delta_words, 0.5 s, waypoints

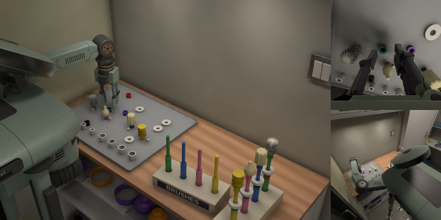R -245 932 1431, 0 100 -1, 95 -1 -32, 38. Base. Camera 993, -1 57 82, 100 2 0

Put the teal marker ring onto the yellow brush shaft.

R left 8 down 6 cw 2 B500500500
